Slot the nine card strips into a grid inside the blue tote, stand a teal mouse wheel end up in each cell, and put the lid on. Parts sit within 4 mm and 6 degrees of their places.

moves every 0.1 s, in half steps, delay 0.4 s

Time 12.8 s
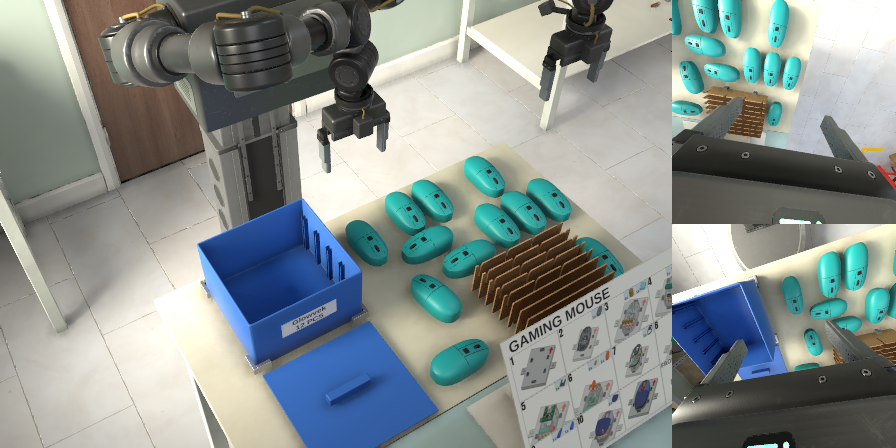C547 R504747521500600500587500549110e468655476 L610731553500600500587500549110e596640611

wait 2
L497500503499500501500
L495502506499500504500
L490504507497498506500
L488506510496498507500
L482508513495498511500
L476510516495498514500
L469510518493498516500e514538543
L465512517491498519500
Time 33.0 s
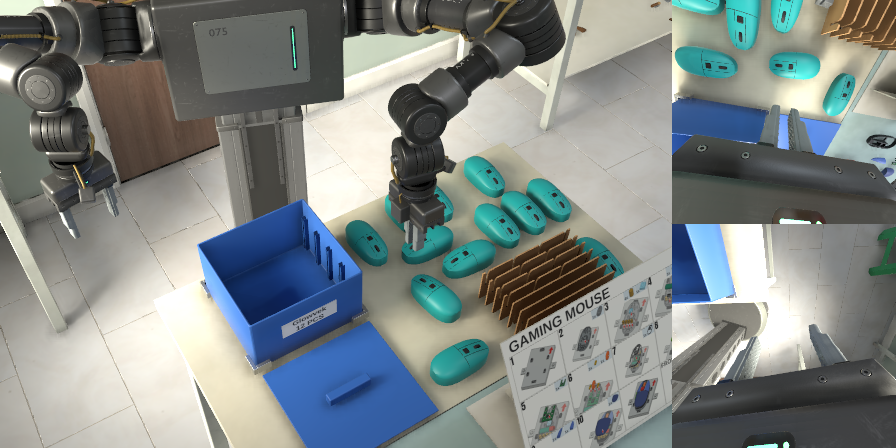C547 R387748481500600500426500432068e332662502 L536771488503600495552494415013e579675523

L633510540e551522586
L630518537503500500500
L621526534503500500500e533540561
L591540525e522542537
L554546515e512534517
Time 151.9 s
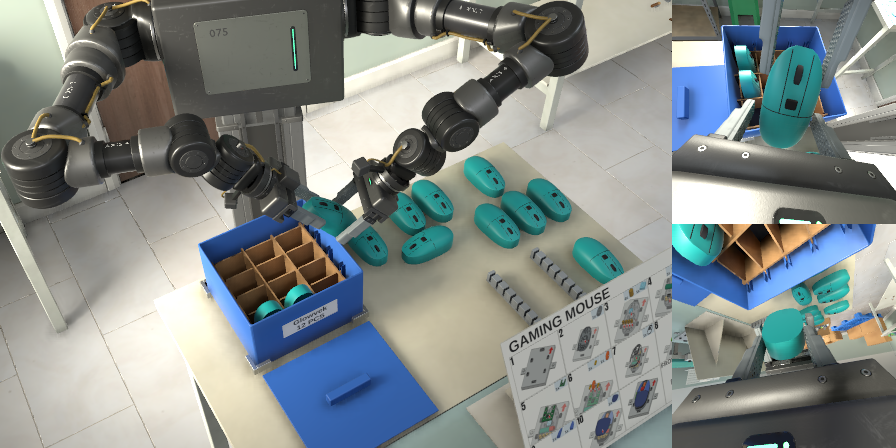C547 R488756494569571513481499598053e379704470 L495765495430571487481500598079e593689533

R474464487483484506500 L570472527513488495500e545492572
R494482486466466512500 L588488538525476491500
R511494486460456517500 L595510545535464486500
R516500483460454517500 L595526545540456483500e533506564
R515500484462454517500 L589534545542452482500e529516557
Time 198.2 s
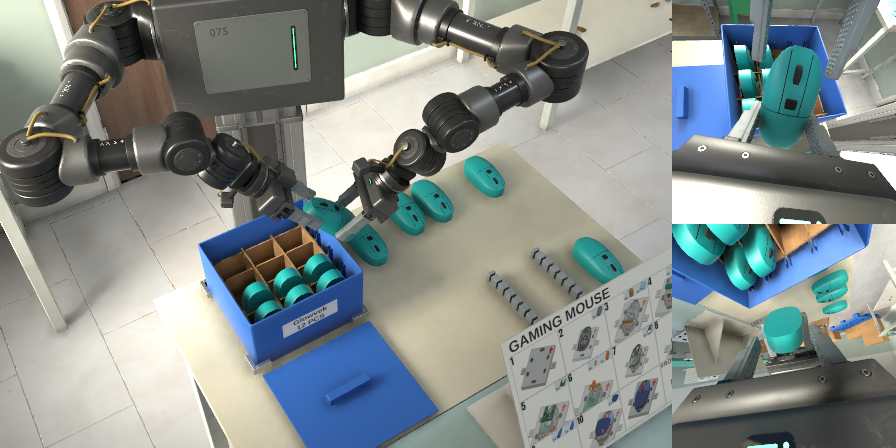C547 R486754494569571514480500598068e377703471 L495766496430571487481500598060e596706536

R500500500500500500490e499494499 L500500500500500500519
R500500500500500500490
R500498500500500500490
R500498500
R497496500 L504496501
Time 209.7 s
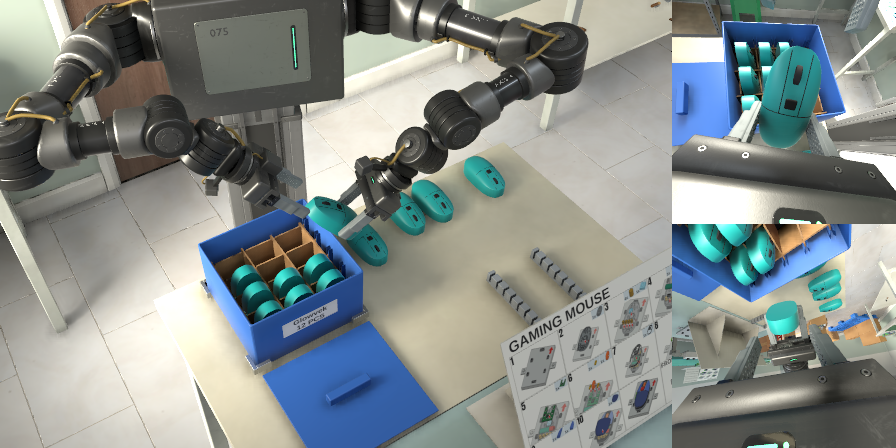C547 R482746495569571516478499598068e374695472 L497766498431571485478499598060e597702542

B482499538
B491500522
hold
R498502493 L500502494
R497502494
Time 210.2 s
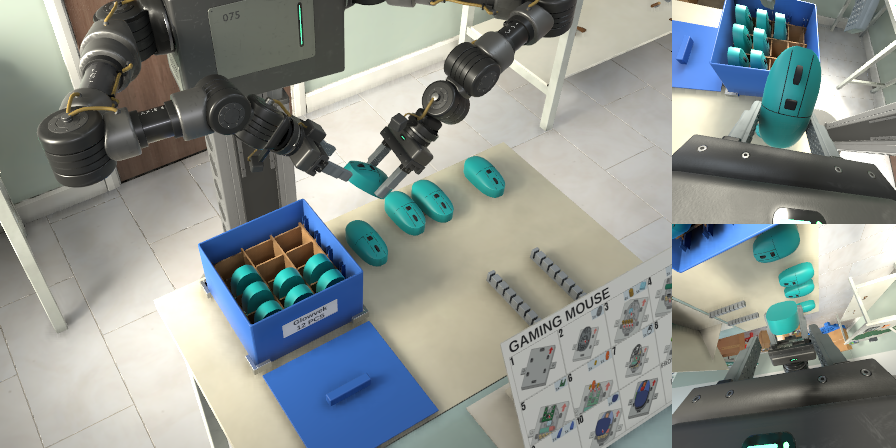C547 R498745518564571530458500591068e397695471 L513765524435570470458500591060e601703587

hold
hold
L500498503
hold
hold
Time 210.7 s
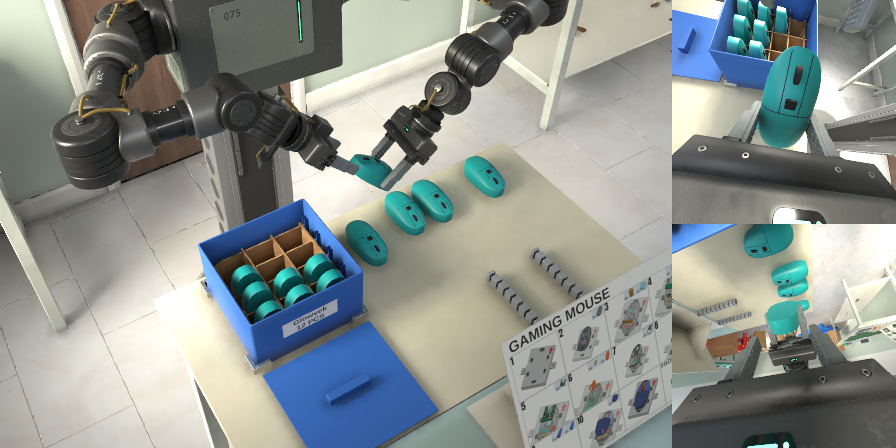C547 R500746521563571532455500589068e401695472 L515766528437571468455499589060e601703595

hold
hold
R513520507
R527542512501500499500
R539554517501498499500
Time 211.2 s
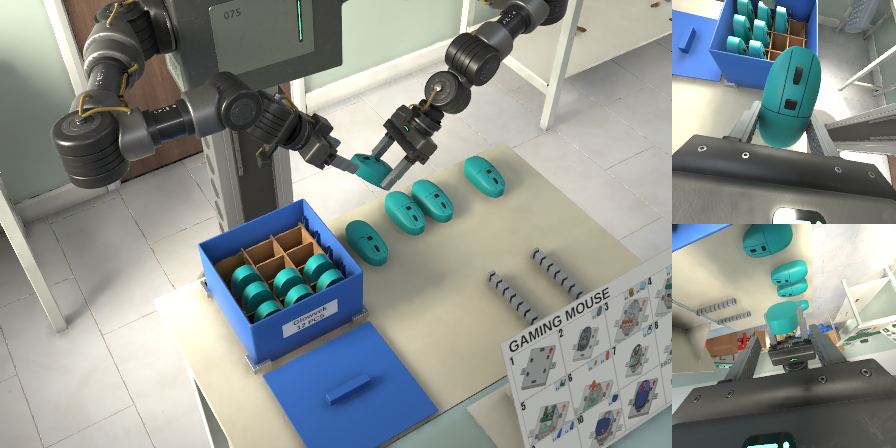C547 R500746521563571532455500589068e401695472 L515765528437571468455500589060e601703595

R540548516
R529530513
R513514509500500500460
R502502504500502500460
R499500501500502500460
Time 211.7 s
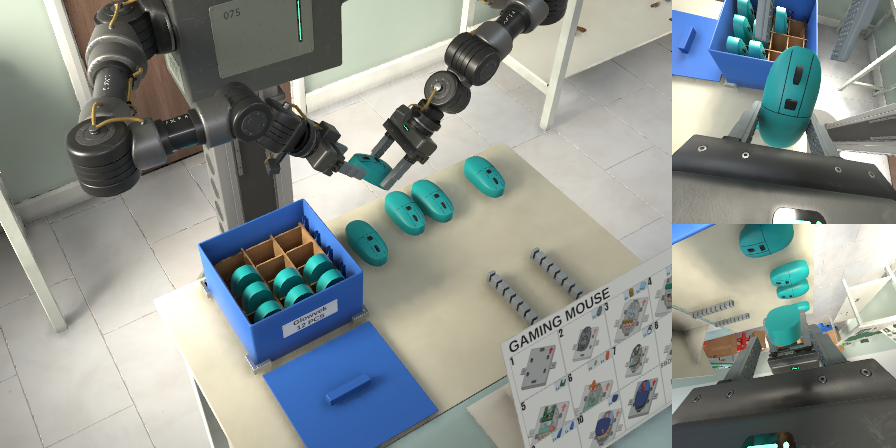C547 R505752523563571533454499589068e406700472 L515765528437571468455500589060e601703595

R499500499500500500460
R500500500500500500490
R500500500500500500490
R500500500499500499490 L499500501500500500519
hold
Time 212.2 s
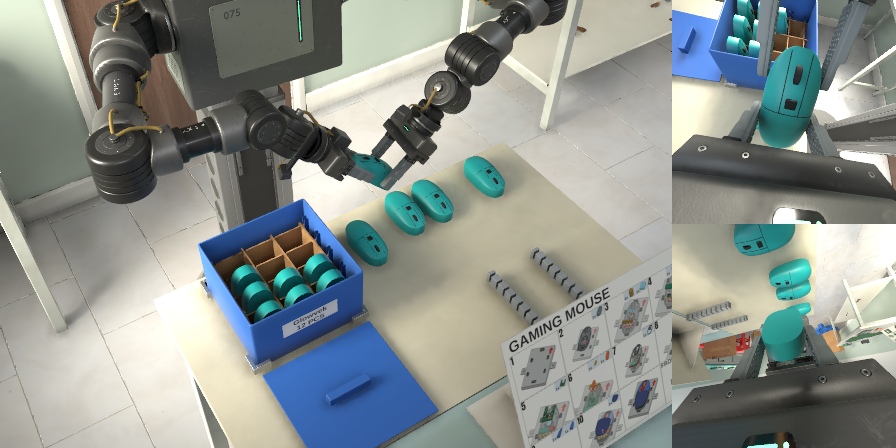C547 R509757525563571533454499589055e411704472 L515765528437571468455500589060e601703595

hold
R499498501
R496494499 L504498501
R481480491 L516488509
R465464481497498500500 L522482515503498500500
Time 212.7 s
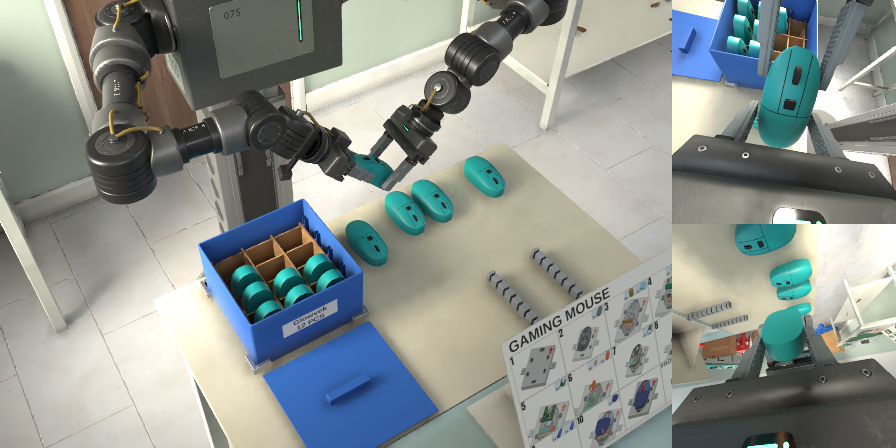C547 R509757525563570533454500589054e411704472 L515765528437571468454500589077e601703595

R454466473483484503500 L506502511513488498500
R451478468468468505500e476436502 L484530502525476496500
R451492462458458507500 L476542494537466493500
R453498459456456508500 L481538491544458492500
R452500460458454510500 L486532495542454490500
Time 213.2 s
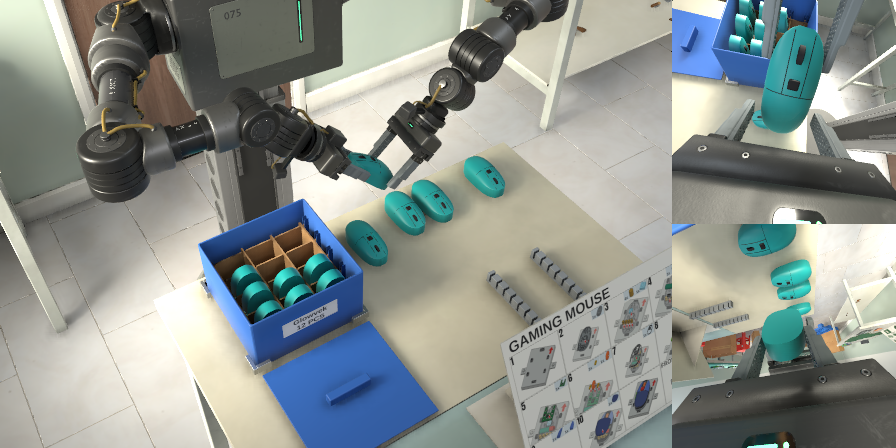C547 R507754524563570532454500589054e407701472 L517764529437571468454499589079e602701598

R451500462461454510500 L486532498541452489500
R451500462462452511500 L484530499539450487500e455478422
R451498462465450514500 L486532498536448488496e451476424
R452498460468448514500 L489534498535448486500
R452498460469448515500 L490532496533446485500
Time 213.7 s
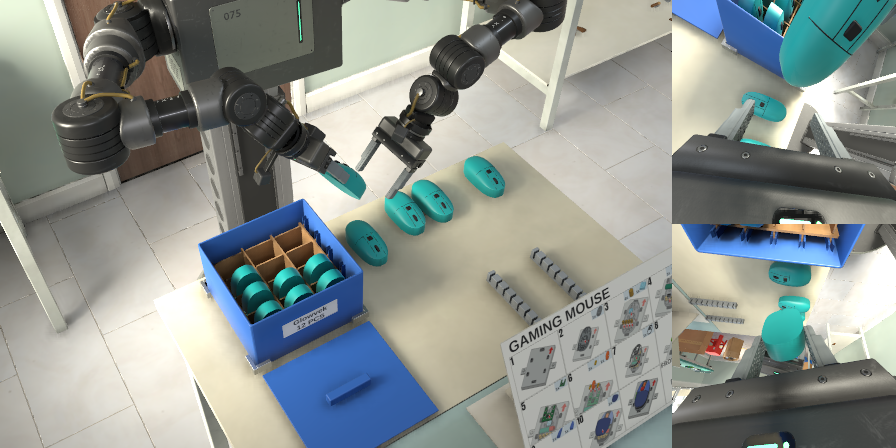C547 R493751514549584526427523564054e403687473 L514772529450582475430478567079e596700584

R451500462471448516500 L491532497529444484500
R452498463474446516500e508456515 L490532499528444482500
R452498463475446518500 L492534500525444482500
R454500462477446519500 L494534500523444481500
R455510463481446520500 L497534500519442480500
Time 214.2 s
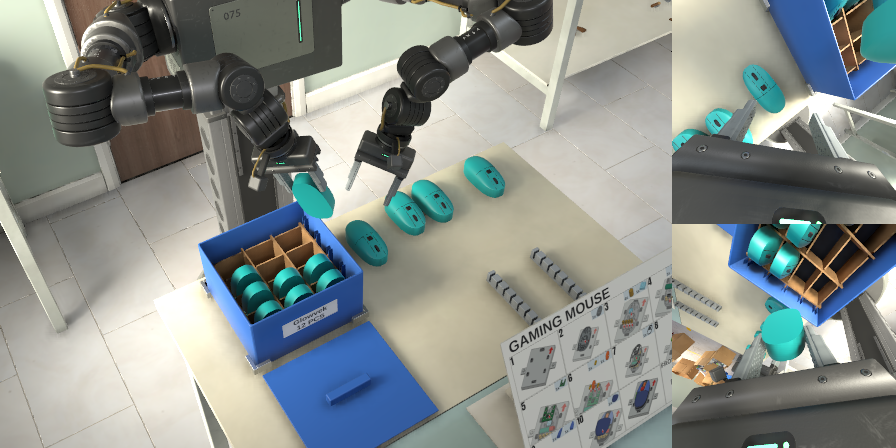C547 R481751504530594516405527518054e402676475 L511780528469594484406472521075e584695565

R459522467484446520500e523474513 L499534501518444478500
R471536478489458517500e529480513 L499536501512454481500
R484542488492474512500e527496506 L499536501508468486500
R494530497e517508499 L501524501504482493500
R500512500499496501500e504504498
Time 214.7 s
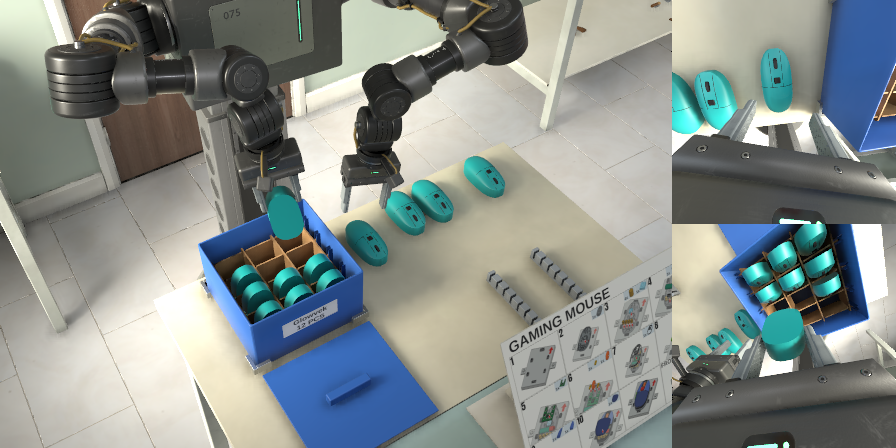C547 R469751494509599505406510468054e404667479 L509789528489599495406488468075e569696550

R500500500
hold
hold
hold
hold
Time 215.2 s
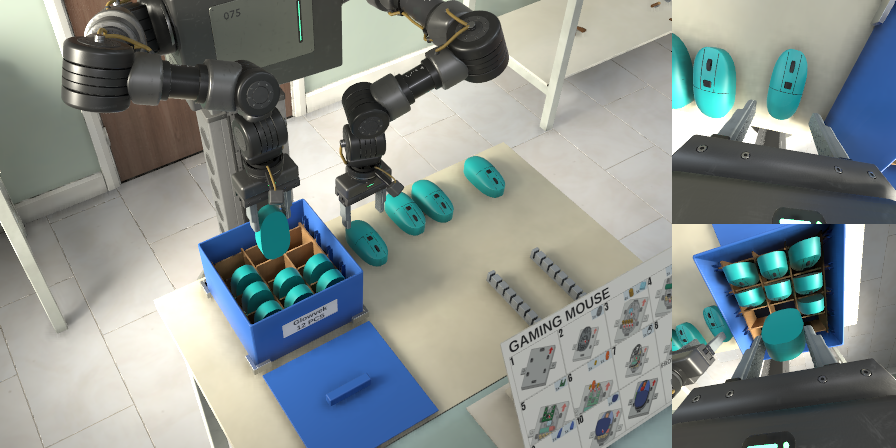C547 R465759491500600500414500448054e409666480 L509795528500600500417500445075e561699544

R501500501 L501500501
R503498503
hold
hold
hold
R499524501 L499510501
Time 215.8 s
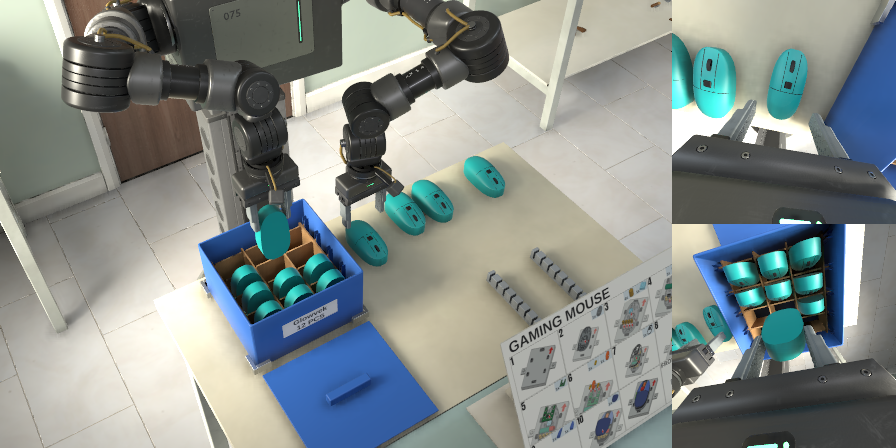C547 R465759491500600500415500448054e409666480 L509795528500600500416500445075e561699544

R497548503503500500500 L499522501
R497564506504500501500 L499534501500502500500
R500564503 L500538500
R500564503 L500540500e493526496
R500560500 L500540503
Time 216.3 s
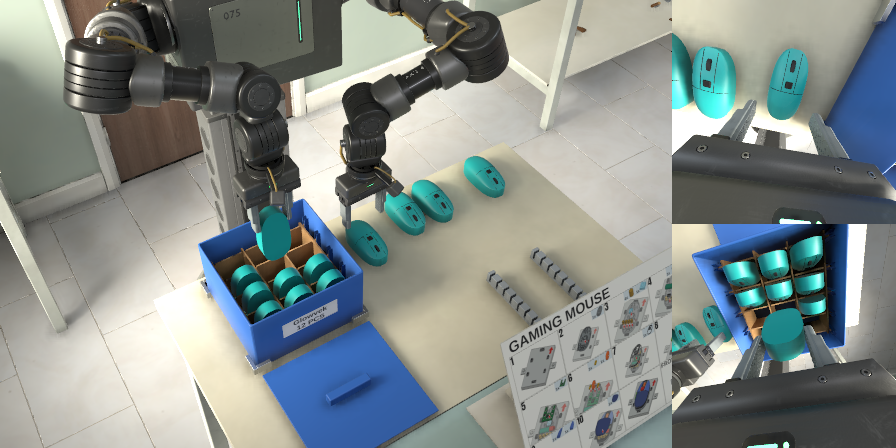C547 R465761492500600500415500448054e410667480 L509797529500600500416500445075e561700544

R500560497 L499536501
R501564496e520542494 L499534501
R503562497 L500528500
R501554499 L501524499
R499540501 L501520501
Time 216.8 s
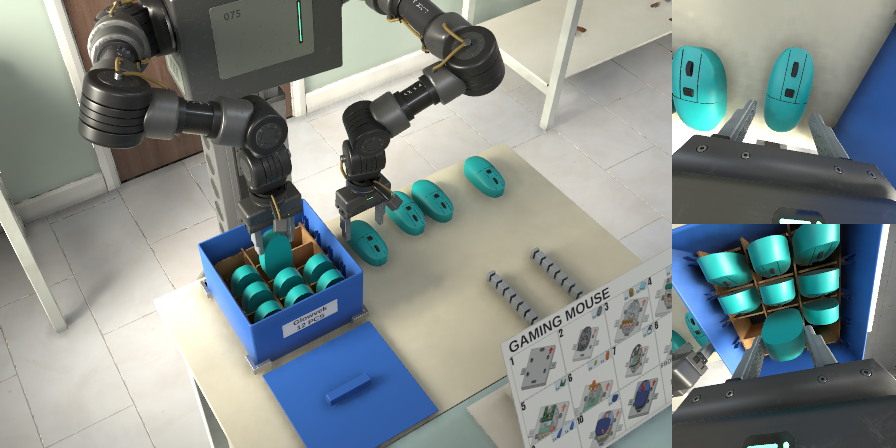C547 R465777492499600502415500448054e413679476 L509806529500600500416500446075e560707543

R499528501 L499518501
R500514500
L500504500
hold
hold
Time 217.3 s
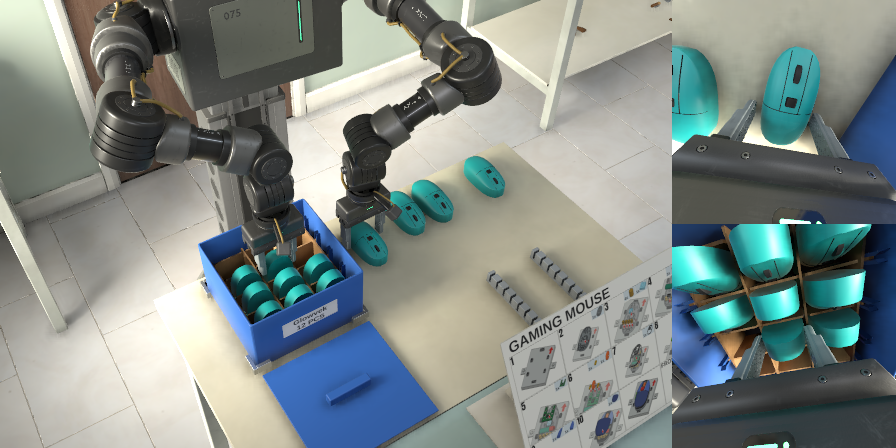C547 R465791491499600502415500448054e416689475 L509813529500600500416500446075e559713543

hold
R499500501500500500510 L500500500500500500460
R499500501500500500504 L500500500500500500460
L500500500500500500460
L499500501500500500460
L499500501500500500490
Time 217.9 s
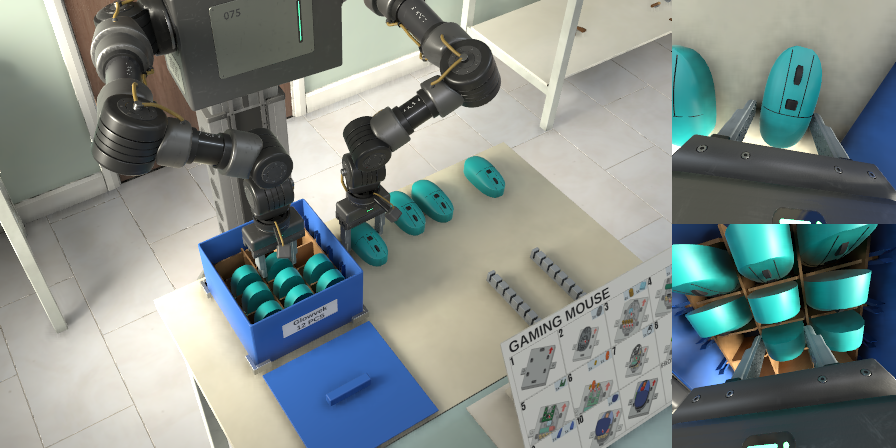C547 R465792491499600502415500448054e416690474 L509814529500600500416500446075e559714543

L500500500500500500490
R500488500 L500484500500500500490
R500468500 L500454500
R500442500501504499500 L500432500497508503500
R501420501501512496500 L497428500495522509500
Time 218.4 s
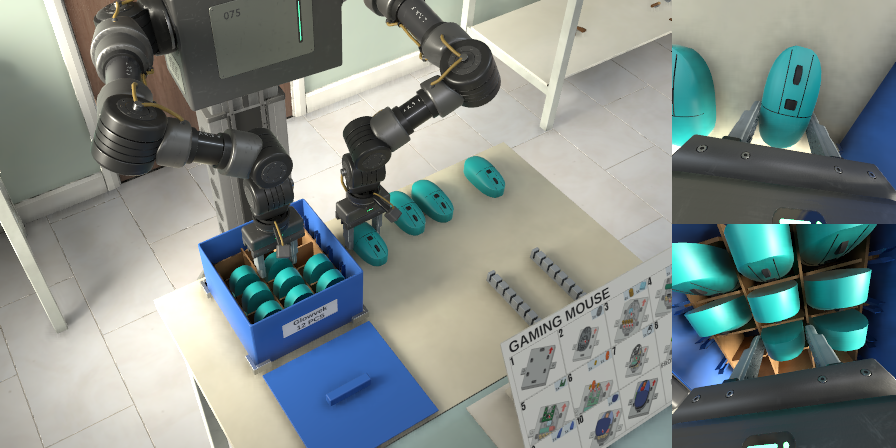C547 R465792492499600502415500448058e416691474 L509814529500600500416500446060e559714543

R504412504507526490500 L497438500491538513500
R510418507512544484500e439458501 L499448499486548517500
R516430512518554481510 L500454497484554520500
R526438522519558480500 L500456497481554520500e558480549
R536444531521558481500 L501454499479554519500e560482553
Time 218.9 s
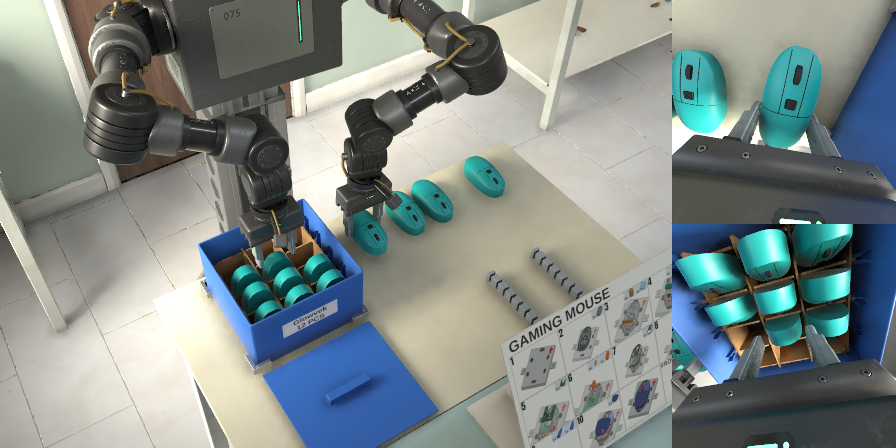C547 R465782491501600502413502451058e413684475 L509803528497600498413497452060e562706545

R545450540525556482500 L504456501475554518500e558486558
R549456544526556484500 L507456501472554518500
R554462545529554484500 L508456500471552516500
R554464545532554486500 L508456500469552515500
R551464545535552486500 L510456501466552512500
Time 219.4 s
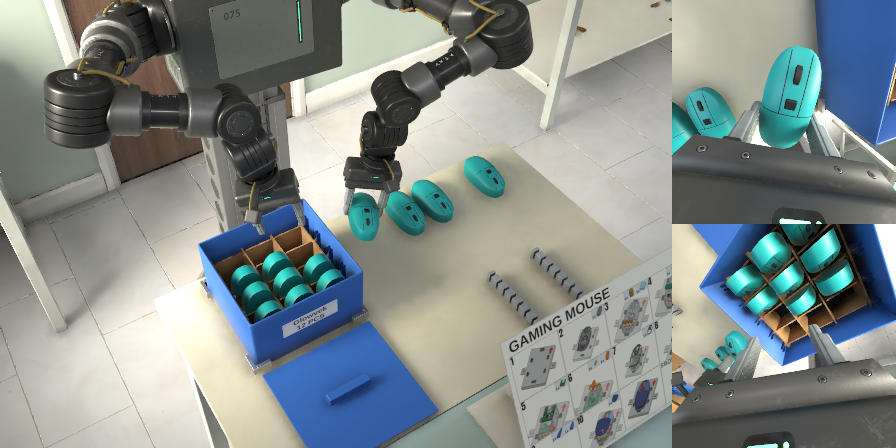C547 R470764496520597511402520495068e400677475 L508791528479597489402478496060e576699556

R550462547536552488500 L511456500464550512500
R551462548539552487500e503518497 L513456501462548511500
R552462546541550489500 L513456501461546510500
R552464546542546490500 L513458501459546508500
R549474541541542492500 L511460502459542508500
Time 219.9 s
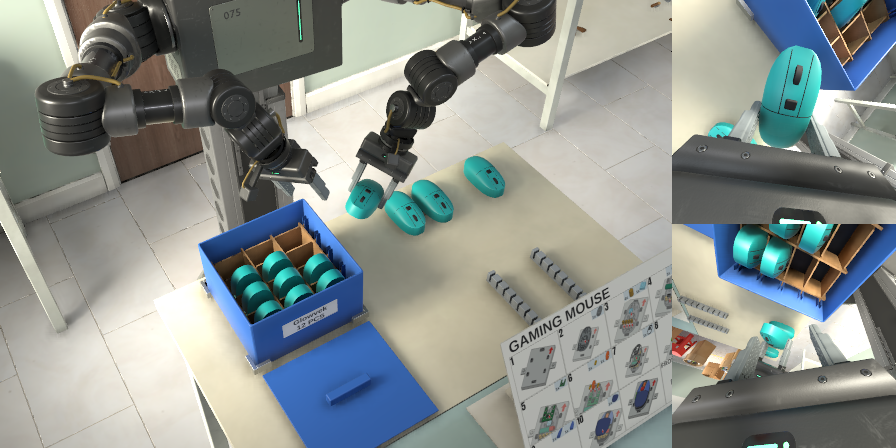C547 R482755506538590520413527541068e398681474 L510781528461590480414472542060e589698572

R543490533537536493500 L510462501461538507500
R530502520527524495500 L507472501470526505500
R514504511514510497500 L503484500e505496518
hold
L499498499500502500500
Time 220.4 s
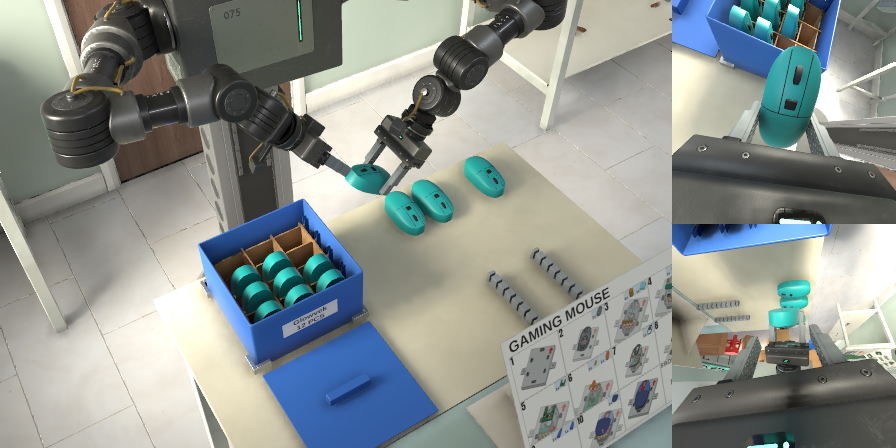C547 R496745519558576530445509583068e400686473 L514769528442576470444490583060e599701590

hold
hold
hold
R500500500
R506510503
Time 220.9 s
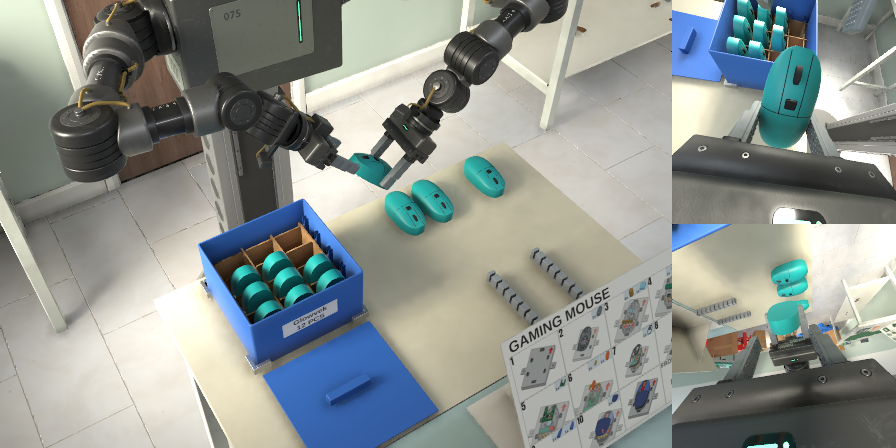C547 R500746521563571532455500589068e401692472 L515765528437571468455500589060e600701595

R519530509501500499500 L499500501
R530546517
R537550519e547534503
R533538517e543522504
R520520511
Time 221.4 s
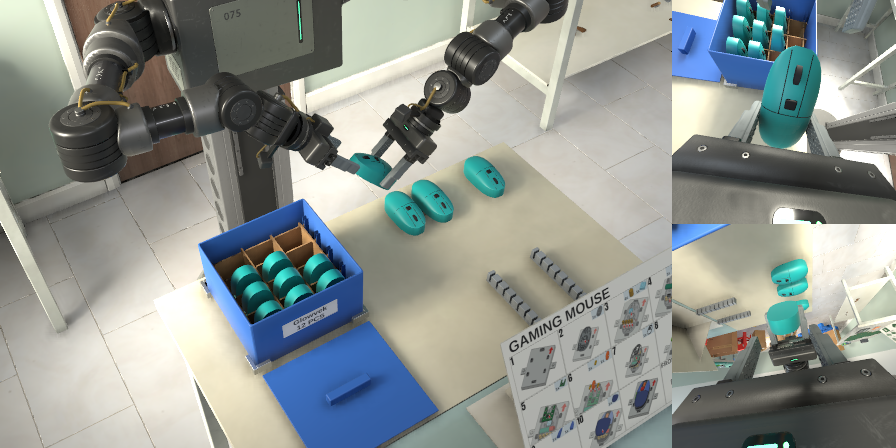C547 R501746521563571532455500589068e401692472 L515765528437571468455500589060e600701595

R504508504499500499460
R500500500499500499460
R499500499500500500460
R500500500500502500460
R500500500500502500490
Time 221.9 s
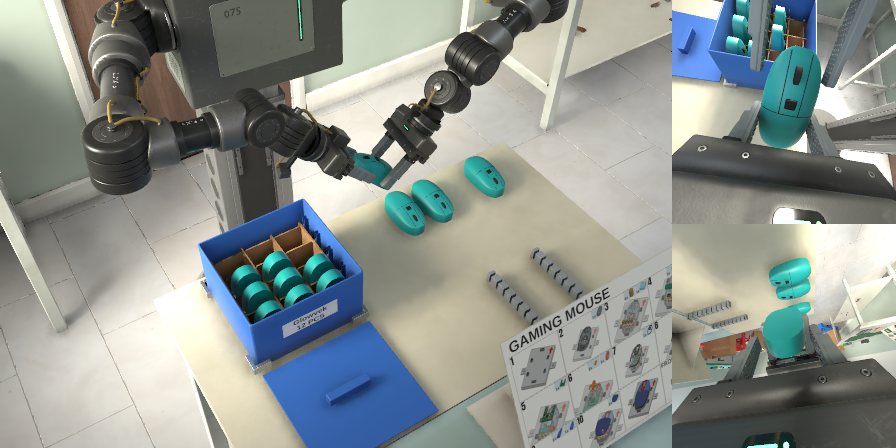C547 R508756525563570533454499589068e411699472 L515765529437571468455500589060e600701595

R500500500500500500490
R500500500500500500490 L500500500500498500519
hold
hold
L500498500
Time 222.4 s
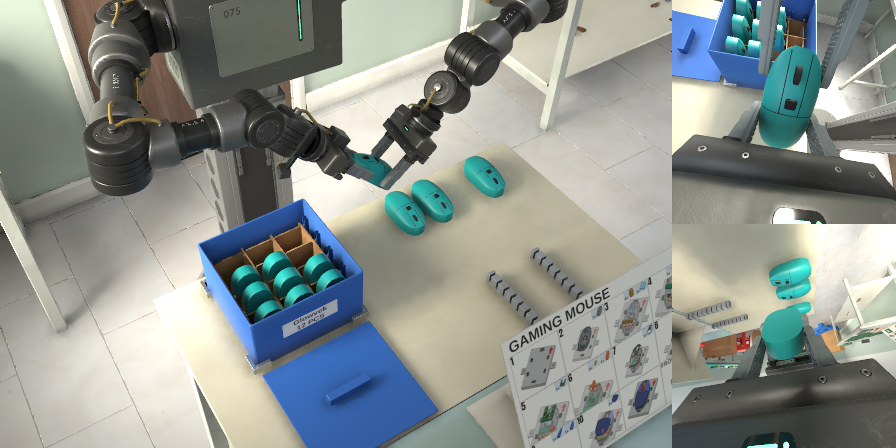C547 R508756526563570532455500589054e411699472 L515765529437571469455500590060e600701595

R500498500
hold
R489488495 L510492507
R473470485 L529476519
R463464479490492502500 L541478533507494498500
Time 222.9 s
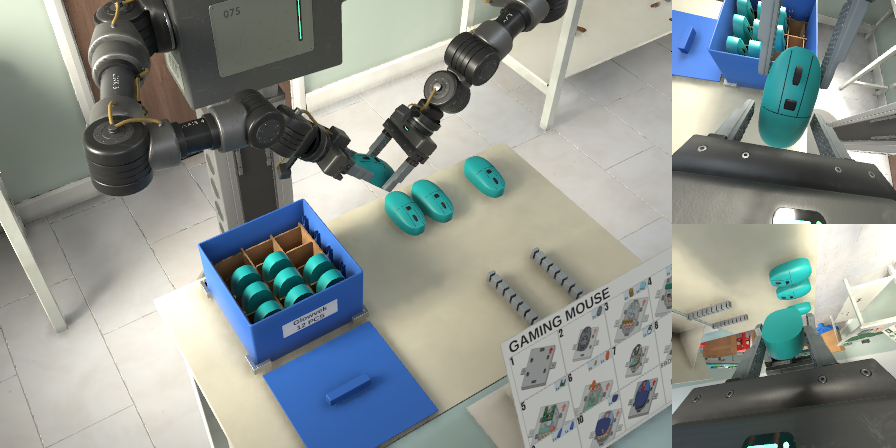C547 R508756525563570532455500589054e411699472 L515765529437571468455500589079e600701595

R461472477473476505500 L538502541520484497500
R467486477461462507500 L530526542531472496500
R471496473456456508500 L521536533539462493500
R472502471458454510500e515444514 L515538525542456490500
R471500470461454510500e515444517 L511536521542454490500
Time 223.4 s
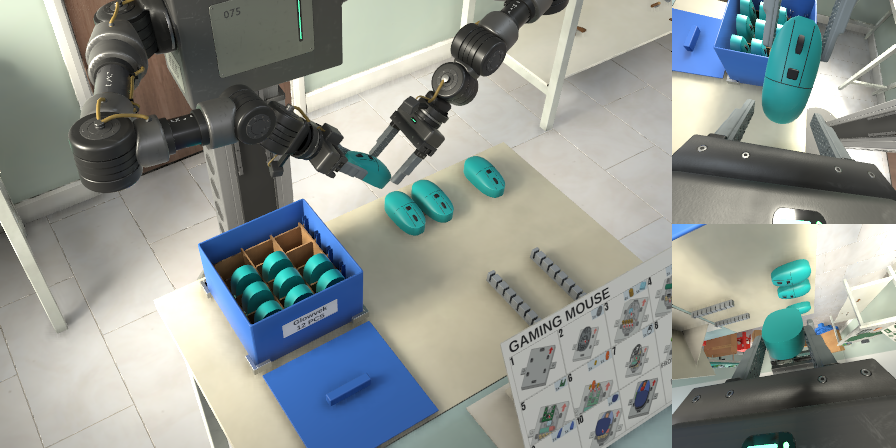C547 R505753523563570532455500589054e406695472 L519762531437571468454500589079e602698601

R469500471464454510500e515446517 L509536522541452489500
R471498473464452510500 L509534525538450486500
R471500473465450514500 L511536524535450486489
R471500473468448514500 L512538522533448485500e476484444
R472498471472448515500 L511536521531448485500e473484441
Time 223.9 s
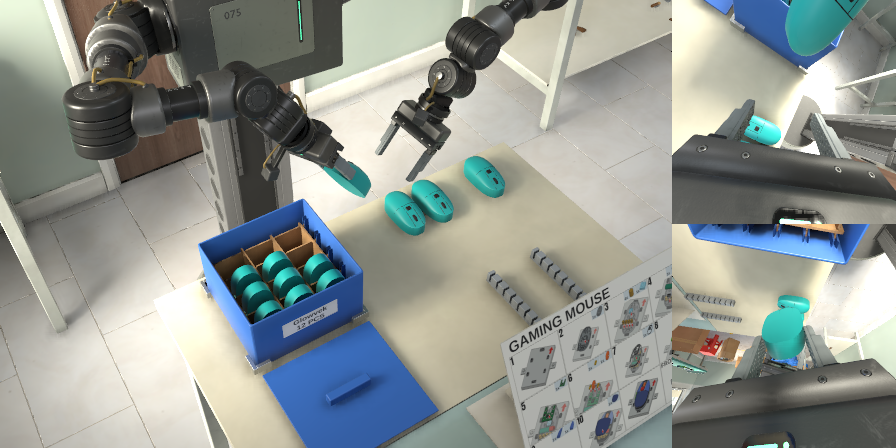C547 R496751516546585525424524560054e408681475 L525770540451584475427477565079e602697599

R469498471474446516500 L509536520528446482500e473488439
R469498471475446518500 L508536518526446481500e467494433
R469504474477446519500 L509538517523444481500e464496433
R472510474479444519500 L510538515522444479500
R475518477481444520500 L509538514519444480500
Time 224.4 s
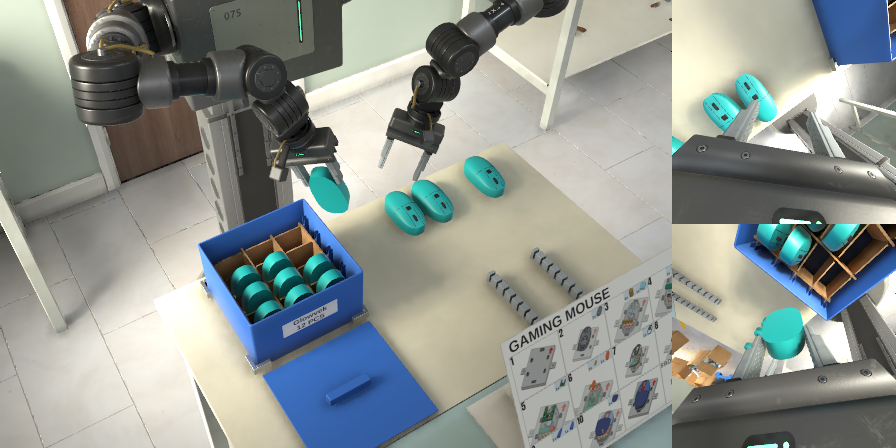C547 R490750510530594516406527518054e412670479 L528779545469594484407473523068e597693587

R481530482485452519500 L506538511515450481500
R487538488491466513500 L506540508511460483500
R493534496496482507500 L504532504505476489500
R497518500 L501516501
R500504500
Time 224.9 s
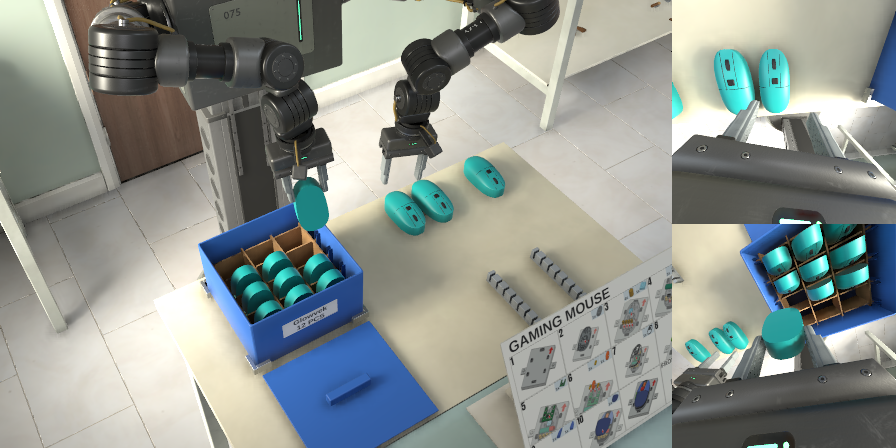C547 R482752503509599505406510467054e420662484 L530788550490599495405488472068e587693570

L499500501500500500500
hold
R500504500 L500502500500500500497
R499524501 L500510500
R496546504501498501500 L501522501
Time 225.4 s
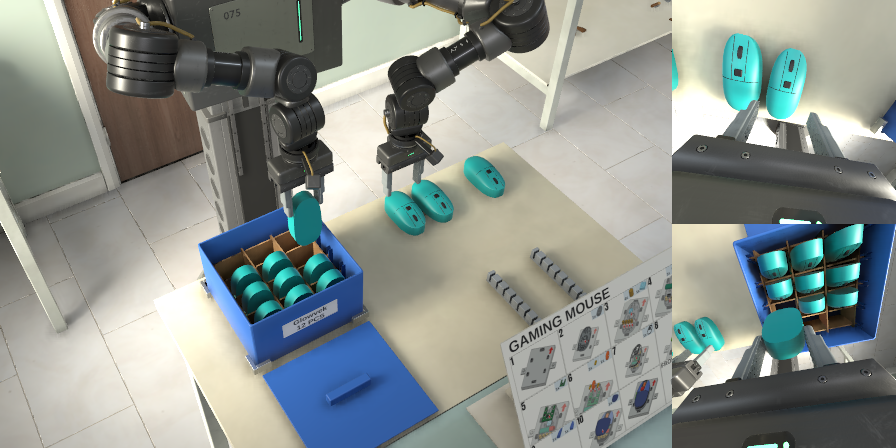C547 R480759500500600501415500448054e425664485 L531795551500600500414500449068e582697563

R495560506e517536491 L501532501
R497562503501498501500 L503538503501502501500
R499560501 L500540503
R501560499 L500540503
R503562497 L499538501
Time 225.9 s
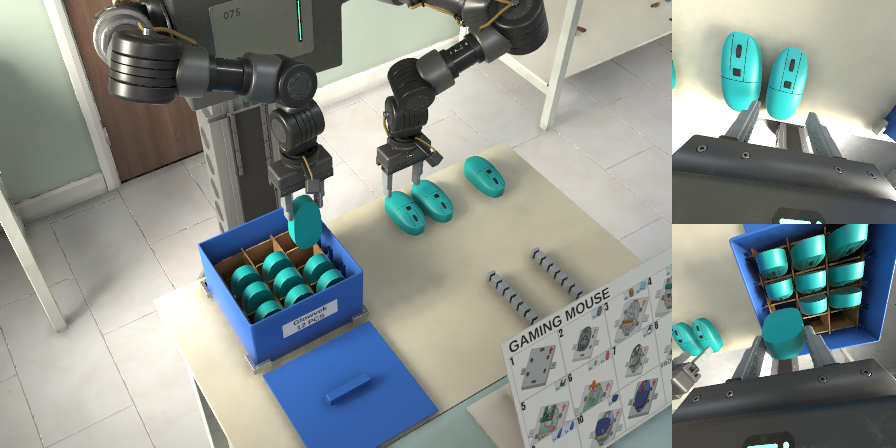C547 R480763501500600501415500448054e426667484 L531797551500600500414500449065e582699563

R503564497 L500536500
R501560499 L500530500e497518497
R500554500 L500524500e497514497
R500540500 L500518500
R497528500 L499518501
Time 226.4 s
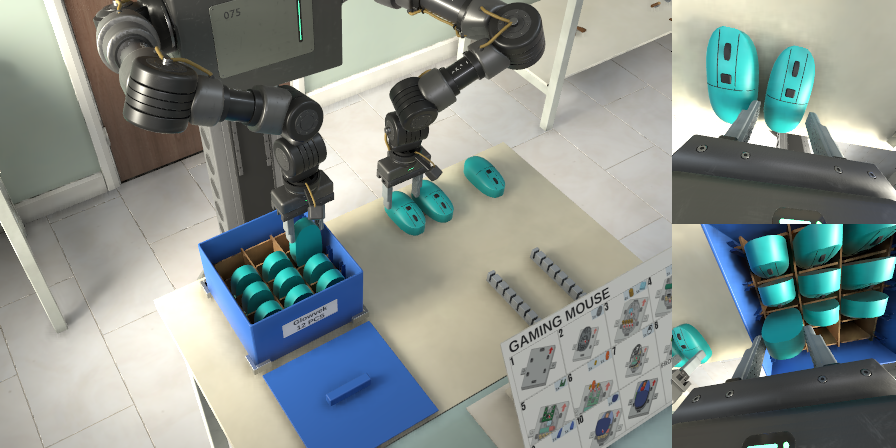C547 R479777501499600502415500447054e430678482 L531806551500600501413500450065e583708563

R499514501 L500510500
hold
hold
hold
R500500500500500500510 L500500500500500500460
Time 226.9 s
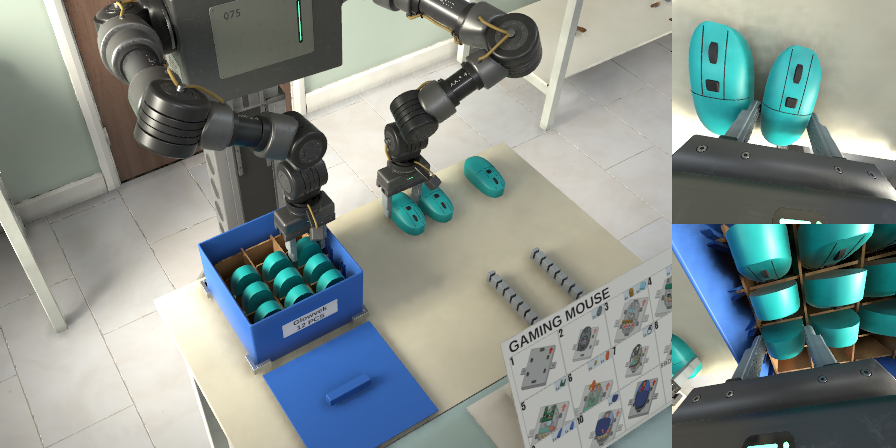C547 R480791500499600502415500447054e433688480 L531814551500600501414500450065e582712563

R500500500500500500504 L500500500500500500460
L500500500500500500460
L500500500500500500460
L500500500499500499490
L500500500499500499490
R500488500 L500484500500500500490
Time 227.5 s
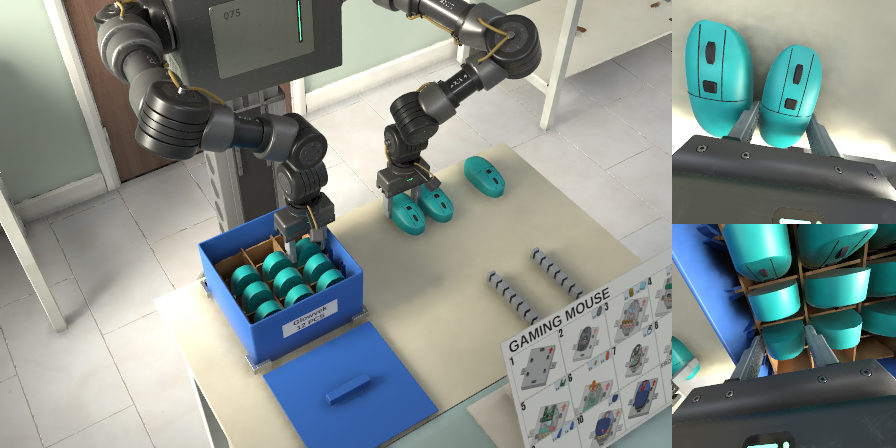C547 R480792501499600501415500447058e433689480 L531814551500600501413500450060e582713563

R500468500 L500458500
R500444500501504499500e486454503 L499434499497508503500
R500424503504514496500e473442502 L496426499495520509500
R503420503507528490500 L491430495492536514500
R506430505511544483500 L490440490488546519500
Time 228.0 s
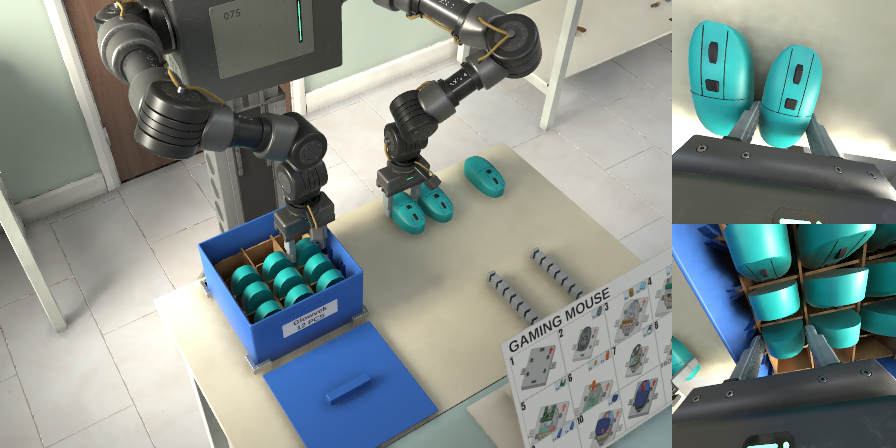C547 R480791500499600501415500447058e433688480 L531812551500600500414500450060e582712563

R510442507515554481510 L487448485484552520500
R513446509519558480500 L487452482481554520500
R517448516523558481500 L485452478477554519500
R521450522525556482500 L481454477475552518500e529488551
R524452528526556484500 L478456474474552516500e523490543
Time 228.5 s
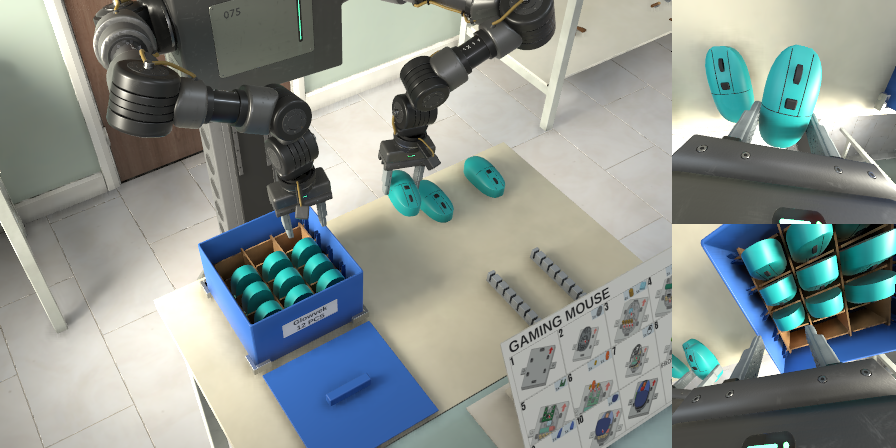C547 R481773501509599506406510468058e424677479 L530796550489599495404488475060e588700570

R526454530528556485500 L478458468471552516500e521496542
R529458533531554485500 L478460465469550515500
R532460533535552486500 L476460467468548514500
R531458534536552488500e471514492 L476460467465548514500
R529458533538552489500e477514495 L476460467462548514500
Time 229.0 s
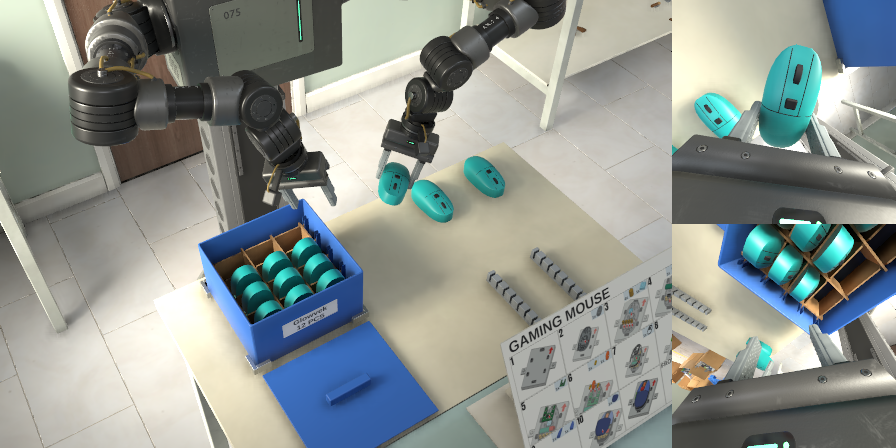C547 R485761506528595515405525516068e410678476 L526785545471595485405474520060e596697583

R531458534541550489500e480516495 L478458468459546511500
R532460536545548490500e484526493 L478458468458544510500
R532472533542542493500 L478460468459540508500
R531492526537534493500 L481466471463534507500
R525502518527524495500 L485474478470524505500
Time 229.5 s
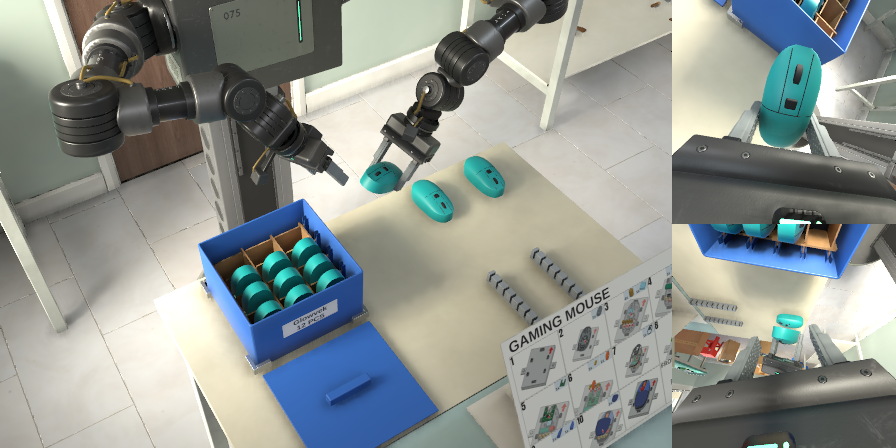C547 R493750515549583525430521568068e403681474 L519774535450583475430478568060e599699591

L494486489
L499496499496504502500
hold
hold
R511520505
